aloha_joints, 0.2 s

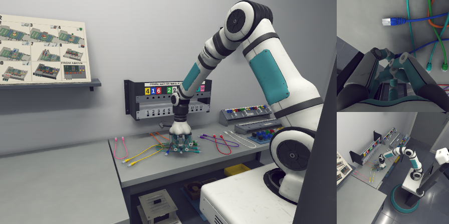R joints -7 28 109 2 48 104, 535 69 895, -10 2 -100, -15 -99 0, 10, tips 0 -6 140, -15 4 115, 10 16 136, -6 13 139, 20 7 90. Torso joints 654. Base. Camera -142 447 1308, 87 -40 -27, -41 -91 2
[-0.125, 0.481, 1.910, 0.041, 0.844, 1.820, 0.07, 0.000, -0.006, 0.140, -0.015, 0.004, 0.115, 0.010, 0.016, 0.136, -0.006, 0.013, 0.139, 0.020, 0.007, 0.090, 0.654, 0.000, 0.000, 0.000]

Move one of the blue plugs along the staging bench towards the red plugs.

[-0.059, 0.451, 1.939, 0.025, 0.849, 1.700, 0.00, 0.000, 0.011, 0.126, -0.019, 0.006, 0.107, 0.007, 0.010, 0.133, 0.001, 0.001, 0.130, 0.020, 0.006, 0.093, 0.654, 0.000, 0.000, 0.001]
